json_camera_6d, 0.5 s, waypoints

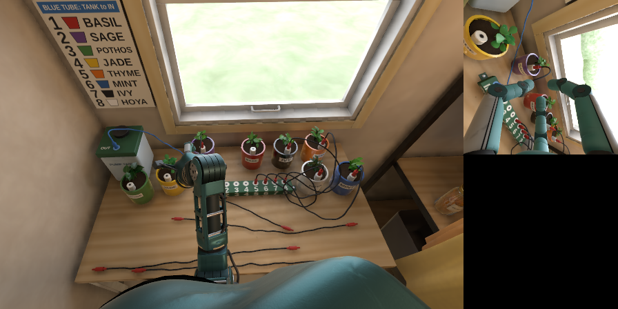R -118 5 726, -7 -33 94, 69 -70 -19, 28, tips 0 -22 152, 19 11 153, -20 11 152. Base. Head -40 52. Camera 834, 0 -62 -78
{"arm": {"position": [-0.118, 0.005, 0.726], "rotation": [-0.722, -0.631, -0.282, 0.687, -0.700, -0.195], "gripper": 0.028, "thumb": [0.000, -0.022, 0.152], "index": [0.019, 0.011, 0.153], "middle": [-0.020, 0.011, 0.152]}, "base": [0.000, 0.000, 0.000], "head": [-0.702, 0.900]}

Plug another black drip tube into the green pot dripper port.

{"arm": {"position": [-0.108, 0.077, 0.720], "rotation": [-0.320, -0.944, -0.075, 0.930, -0.328, 0.164], "gripper": 0.028, "thumb": [0.000, -0.023, 0.152], "index": [0.020, 0.011, 0.152], "middle": [-0.020, 0.011, 0.152]}, "base": [0.000, 0.000, 0.000], "head": [-0.700, 0.900]}
